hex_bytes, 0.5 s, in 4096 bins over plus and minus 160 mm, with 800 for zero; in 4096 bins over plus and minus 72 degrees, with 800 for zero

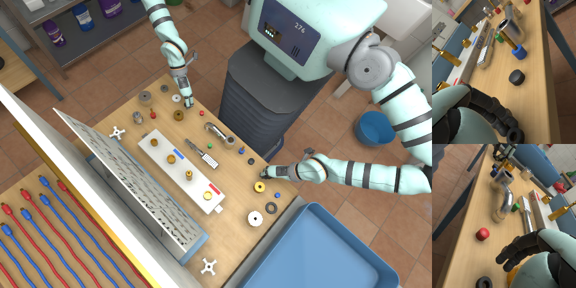R -42 845 528, 0 100 0, 32 0 -95, 39, tips 12 14 104, 20 65 105, 5 65 105. L 271 867 236, 0 100 0, 100 0 -9, 16, tips 13 -23 104, 21 -51 106, 5 -52 105. Base. Camera 881, 8 92 38, 100 -9 0

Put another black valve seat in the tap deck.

8058068017FC8047F78428008008008008008008008008006BA53954C805803793FFF8047887DD7F08247F780082E7F2800800800
